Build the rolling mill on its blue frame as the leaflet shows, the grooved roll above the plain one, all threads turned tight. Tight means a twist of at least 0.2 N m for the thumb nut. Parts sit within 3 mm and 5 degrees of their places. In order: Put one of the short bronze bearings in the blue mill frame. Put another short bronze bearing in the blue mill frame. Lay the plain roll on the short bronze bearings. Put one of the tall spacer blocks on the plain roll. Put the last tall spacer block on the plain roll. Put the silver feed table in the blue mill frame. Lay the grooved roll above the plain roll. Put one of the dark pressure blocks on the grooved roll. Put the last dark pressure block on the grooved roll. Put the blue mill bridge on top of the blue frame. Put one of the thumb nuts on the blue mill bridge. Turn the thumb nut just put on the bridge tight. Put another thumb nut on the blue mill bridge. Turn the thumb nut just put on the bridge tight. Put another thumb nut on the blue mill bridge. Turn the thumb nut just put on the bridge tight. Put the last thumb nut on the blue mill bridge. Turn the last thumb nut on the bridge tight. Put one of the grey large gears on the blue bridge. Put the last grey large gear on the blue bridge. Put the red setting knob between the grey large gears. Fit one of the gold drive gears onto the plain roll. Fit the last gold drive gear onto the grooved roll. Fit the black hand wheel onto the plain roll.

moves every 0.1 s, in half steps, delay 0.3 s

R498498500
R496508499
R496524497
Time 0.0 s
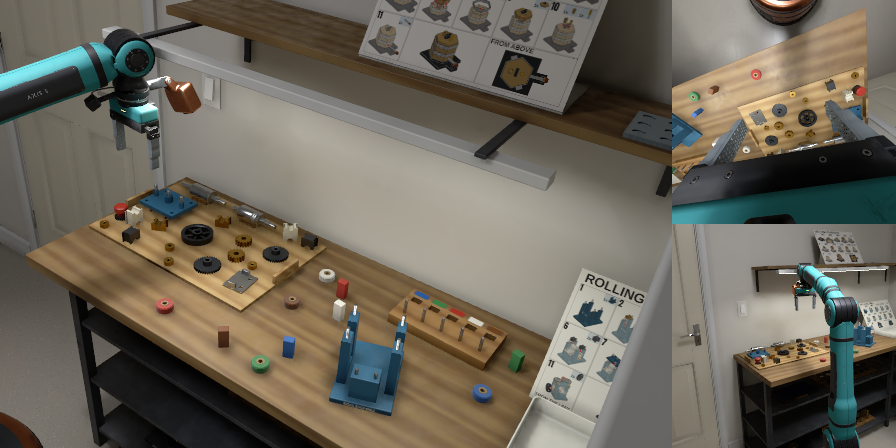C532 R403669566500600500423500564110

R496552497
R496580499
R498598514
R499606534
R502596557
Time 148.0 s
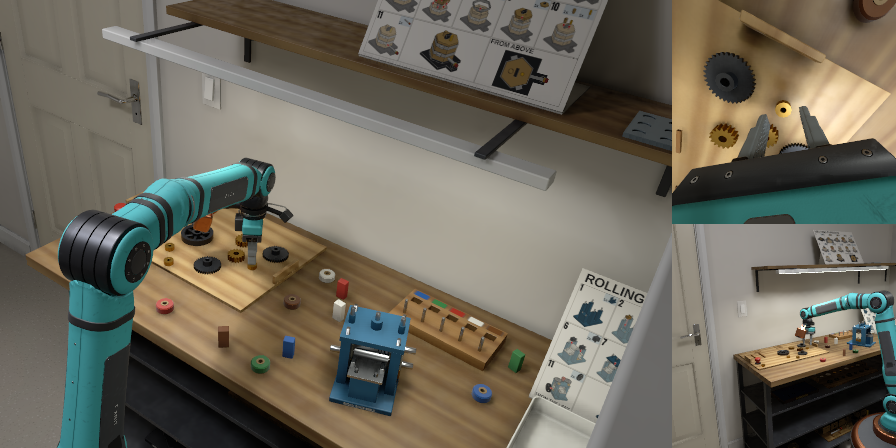C532 R465745586500600500505500400043

R500512498500500500460
R500502498500500500460
R500498498500500500461
hold
R500494498
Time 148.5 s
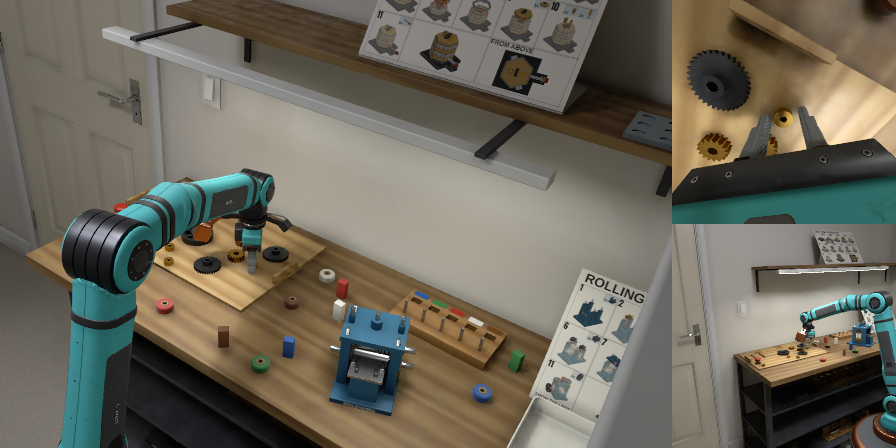C532 R465752587500600500506500400029

R500480498
R503460494
R517434480
R536416463502498500500
R562404438500496500500
R583400419500494500500
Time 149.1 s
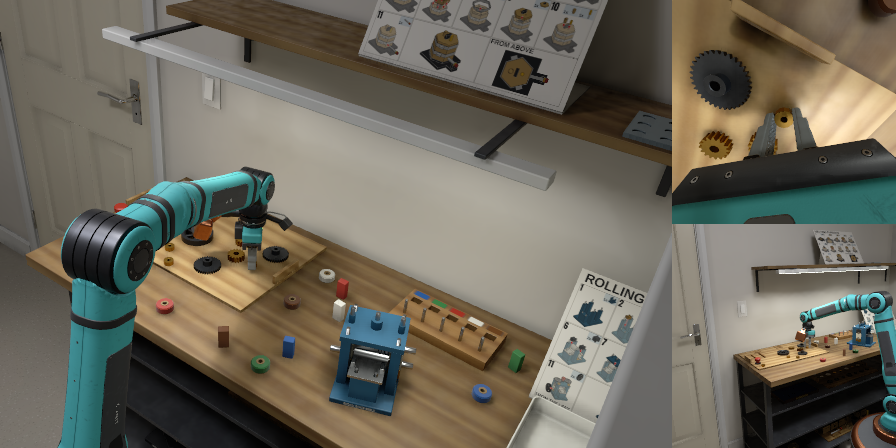C532 R465750587500600500506500400024

R597406405500494500500
R606410399500494500500
R611420393498494498500
R613428391498494498500
R614434390498494498500
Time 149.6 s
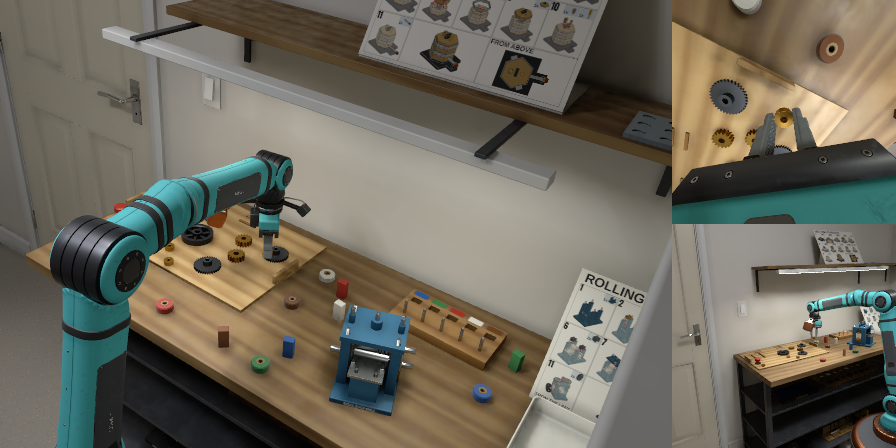C532 R477732575499600501509501400024

R616438388498494498500
R616438386498494498500
R616440386498494498500
R616440386498492500500
R616442386498492500500
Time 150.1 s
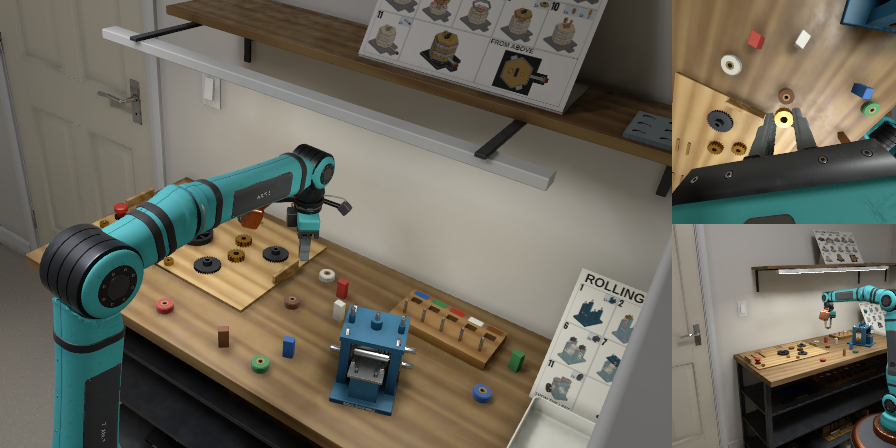C532 R500717554499600501514501401024

R618444386498492500500
R618448386498494498500
R620460384498494498500
R620472384498494498500
R614488390498494498500
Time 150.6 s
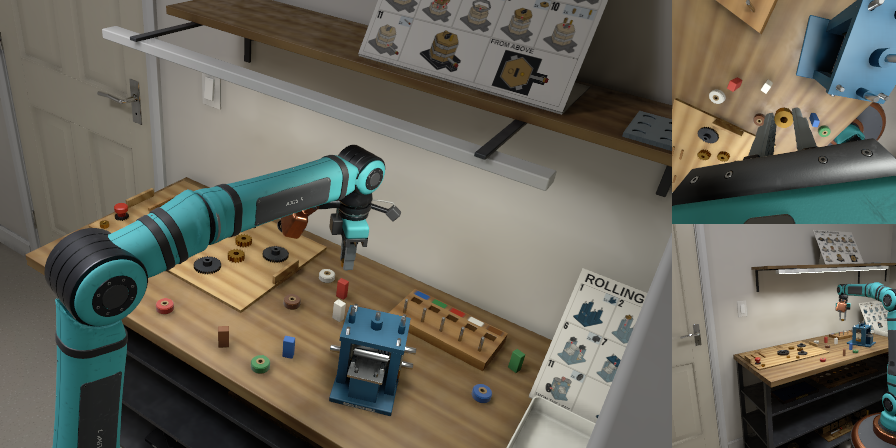C532 R524705532499600501519501402024

R599502404498494498500
R569518431
R536530461
R515528484
R503516496
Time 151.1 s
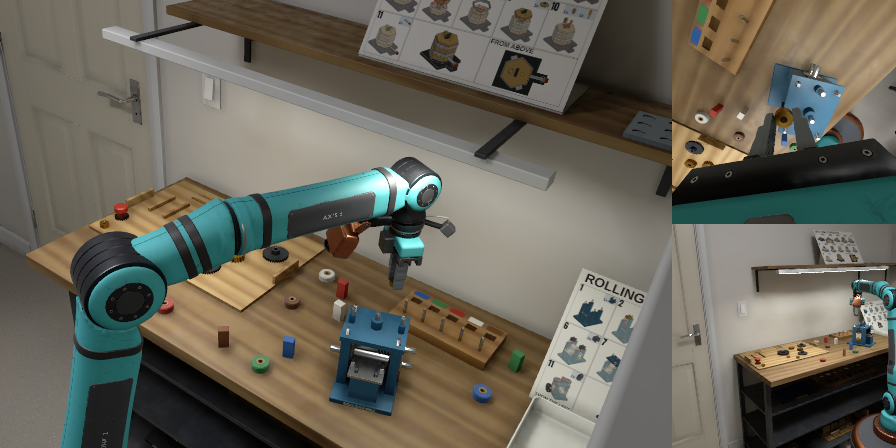C532 R548700510499600501524501403024

R500504500500500500500
hold
hold
hold
hold
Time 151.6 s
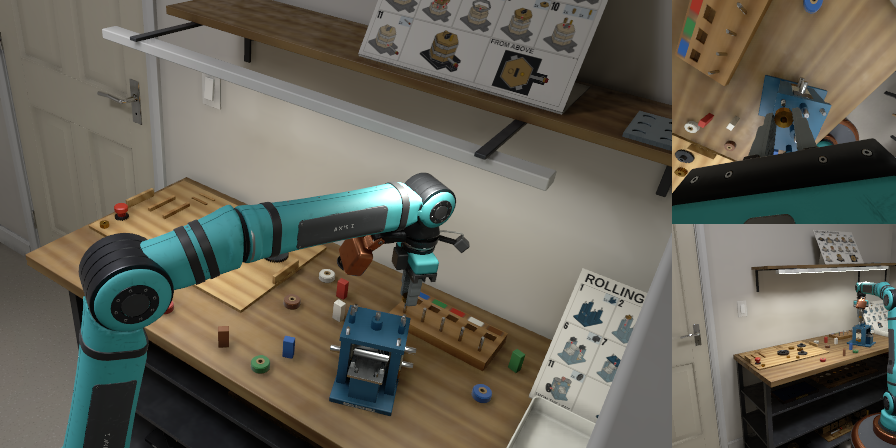C532 R553705505500600500524500403024

R496496499
R494496501
R493496503
hold
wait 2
R496510499
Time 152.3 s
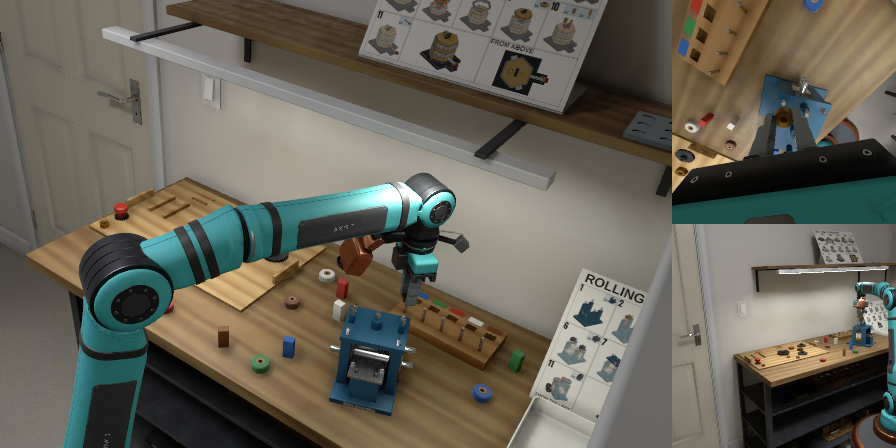C532 R553705505500600500524500403024

R496524499
R496540499
R498546500
R498540500
R498532500
R496522499
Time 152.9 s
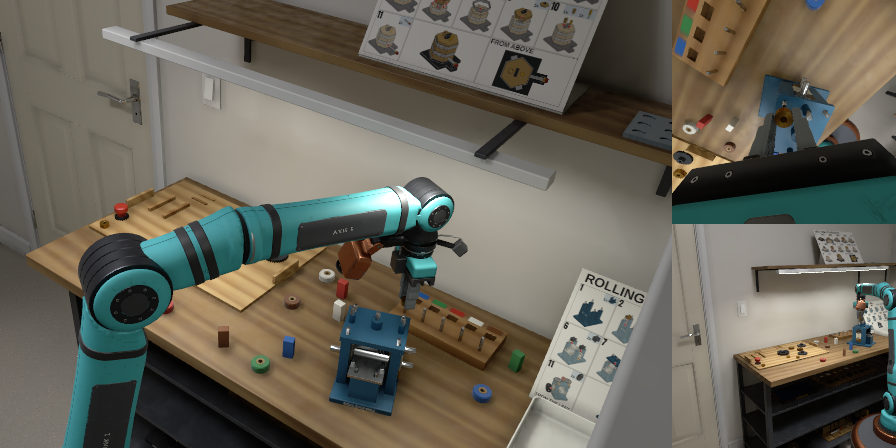C532 R553708505500600500524500403024

R496518499
R496512499
hold
hold
hold
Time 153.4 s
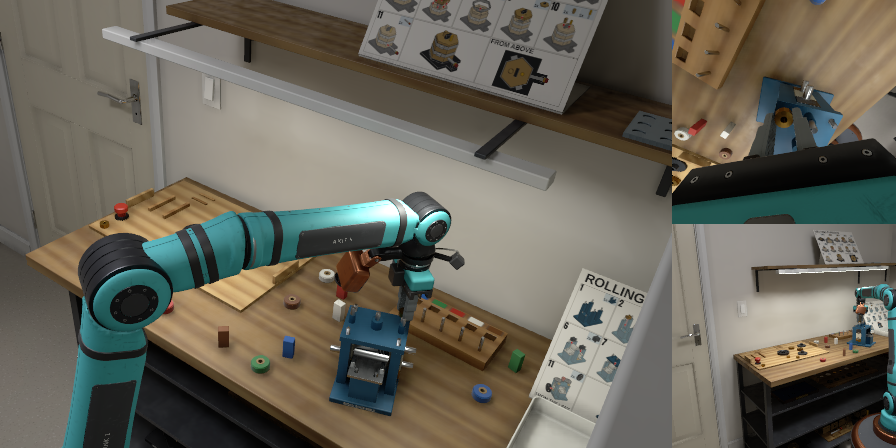C532 R553716505500600500524500403024

R498498502500544500500
R498498502500590500500
R498498502500626500500
R496498499500638500500
R496498499500642500500
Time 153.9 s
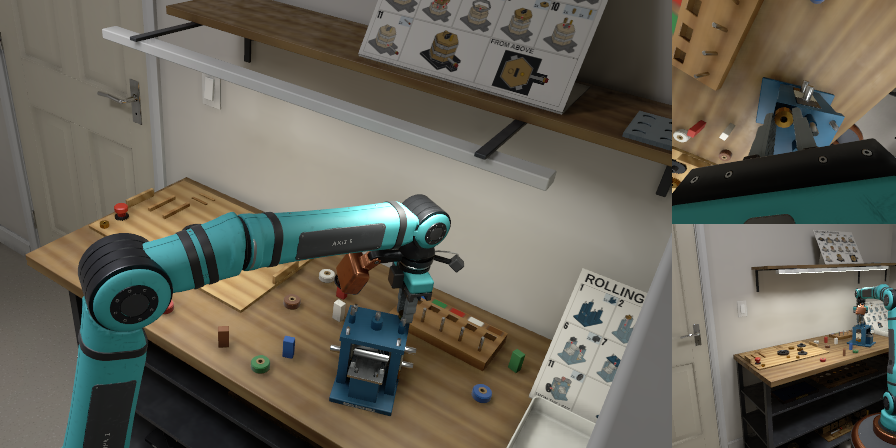C532 R553717505500600500520500402024

R496498499500644500500
R496498499500644500500
R496498499500644500500
R496498499500642500500
R496498499500642500500
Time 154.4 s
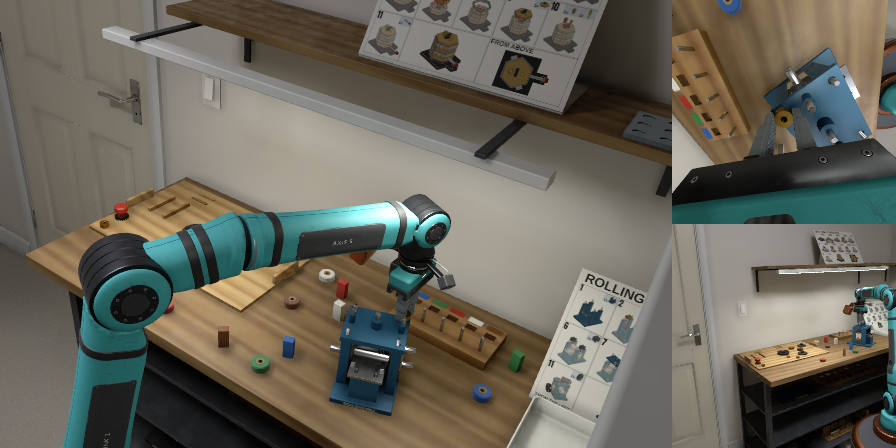C532 R553717505500600500432500426024

R496498499500644500500
R496498499500644500500
R496498499500644500500
R496498499500644500500
R496498499500644500500
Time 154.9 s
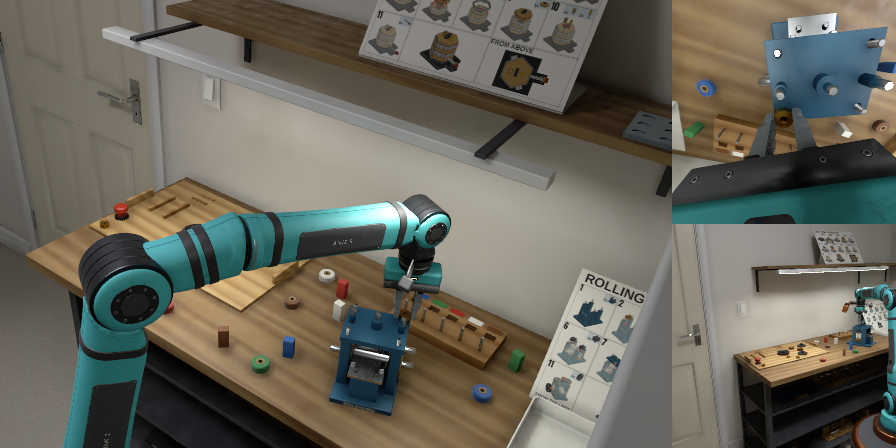C532 R553717505500600500402500519024

R496498499500644500500
R494498499500642500500
R494498499500642500500
R494498501500642500500
R494498501500644502500
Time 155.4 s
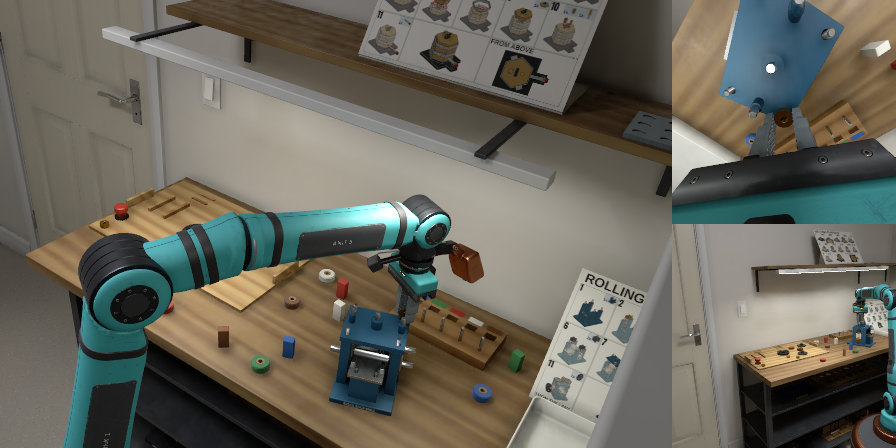C532 R553717505500600500466500594024

R494498501500644502500
R496498501500644502500
R496498501500644502500
R496498501500644502500
R496498501500644500500
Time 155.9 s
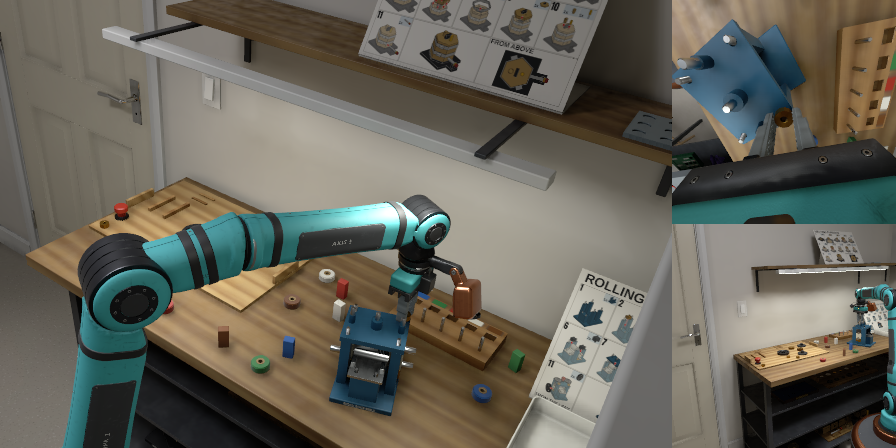C532 R553717505500600500562500579024

R496498501502642500500
R496498501502614500500
R496498501502570500500
hold
hold
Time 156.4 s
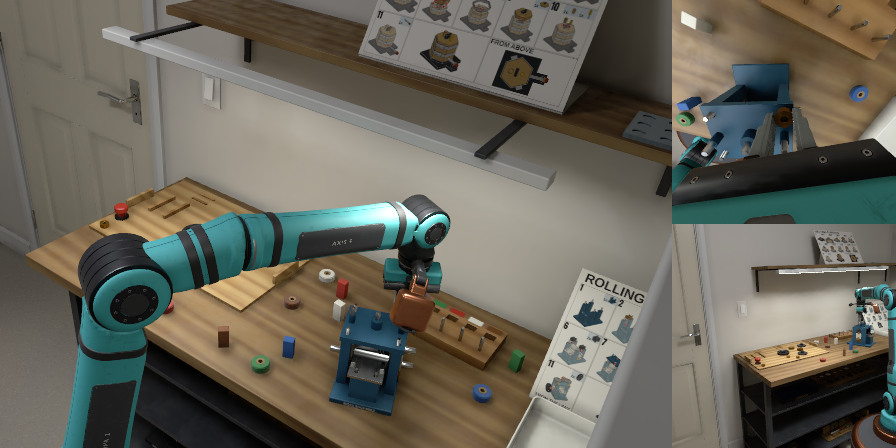C532 R553717505500600500599500488024

hold
hold
R498496500500500500500
hold
hold
hold
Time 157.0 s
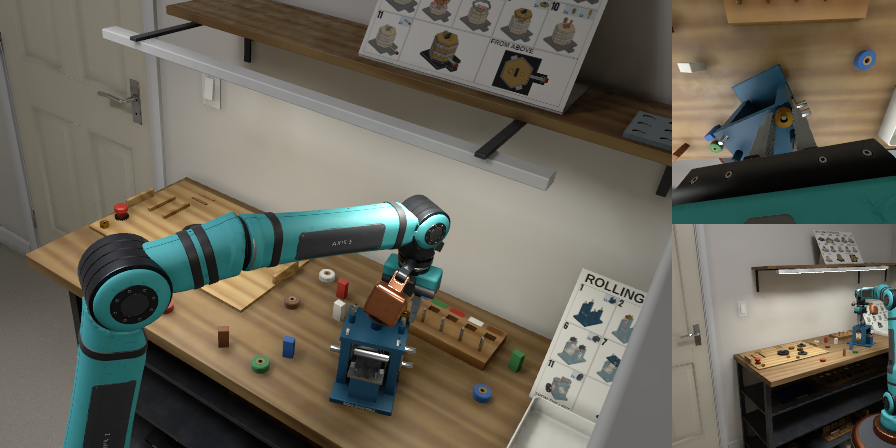C532 R553717505500600500591500458024

R496498501500456500510
R496498501500410500506
R496498501500374500500
R496498501500360500500
R496498499500356500500
R496496499500354500500
R498496500500354500500
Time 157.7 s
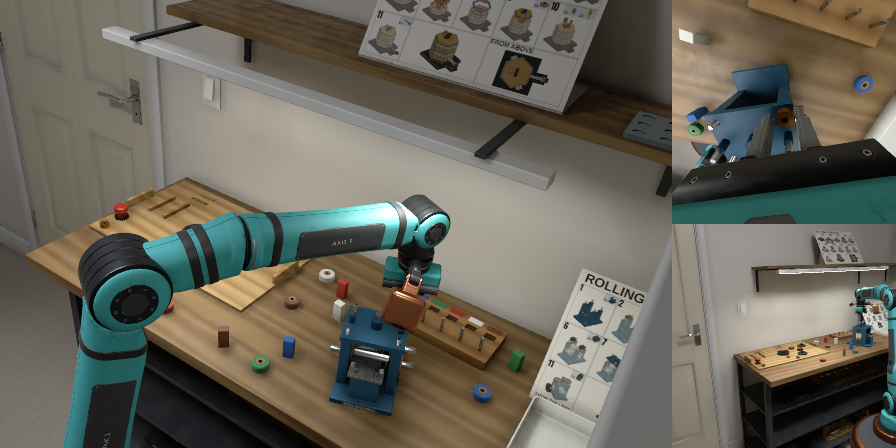C532 R553717505500600500600500495030

R498496500500354500500
R498498500502354498500
R496498499502354498500
R496498499502354498500
R496496499500354500500
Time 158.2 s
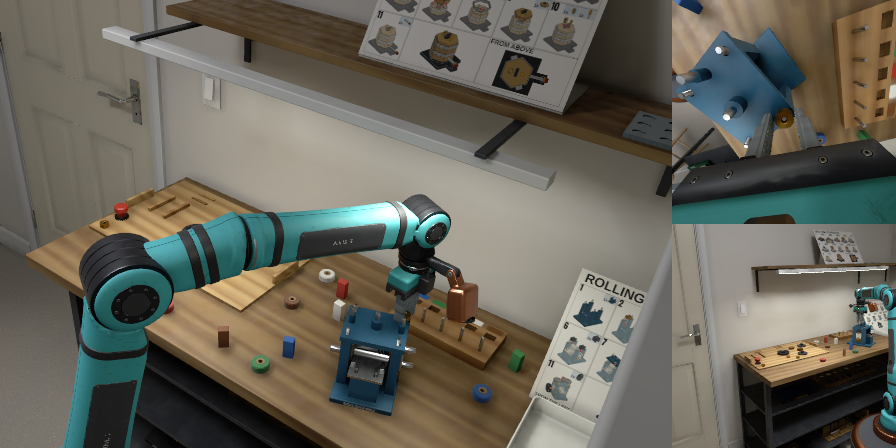C532 R553717505499600499556501583030

R498498500500354500500
R498498500500354500500
R498498500500354500500
R498496500502354500500
R498496500502354500500
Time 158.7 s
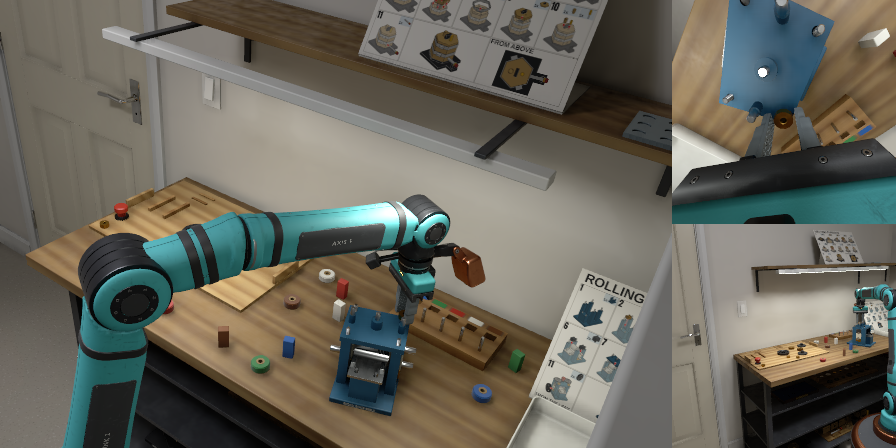C532 R553717505500600500456500590030

R498496500502354500500
R498498500500354500500
R498498500500354500500
R498498500500354500500
R496496499500354500500
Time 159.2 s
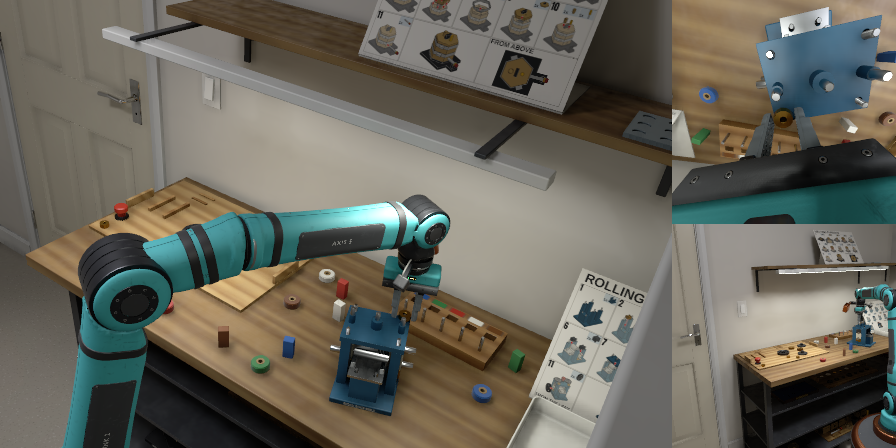C532 R553717505500600500400500508030

R496496499500354500500
R496496499500354500500
R498498500500356500500
R498498500500388500500
R498498500498434500486
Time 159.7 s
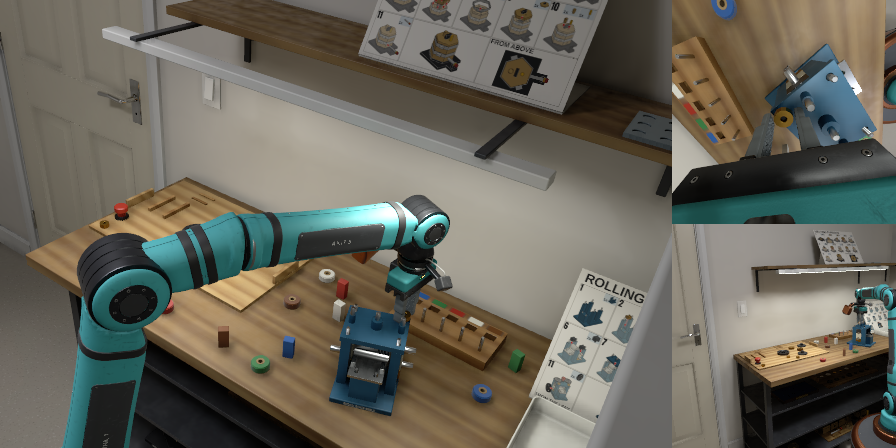C532 R553717505500600500443500418030

R498498500498504500500
R498498502498568500500
R498498502500614500500
R498498500500636500500
R498498500500642500500
